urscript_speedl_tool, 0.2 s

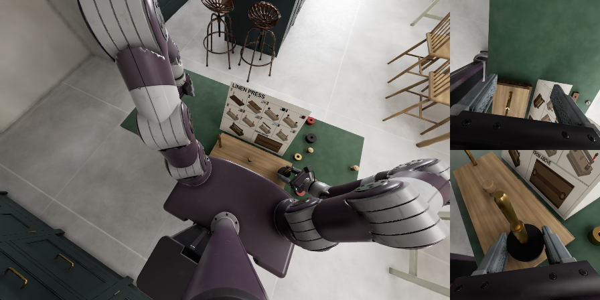R 302 752 170, -47 66 58, 78 1 63, 58. L -178 547 442, 0 100 0, 44 0 90, 92. Base. Camera 856, 0 93 36, 100 0 0

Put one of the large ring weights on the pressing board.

speedl(in_tool([-0.020, -0.004, 0.021, 0.00, 0.00, 0.00]), a=5) # right
rq_move(126) # right
speedl(in_tool([0.000, 0.000, 0.000, 0.00, 0.00, 0.00]), a=5) # left
rq_move(6) # left
set_base([0.000, 0.000, 0.00])
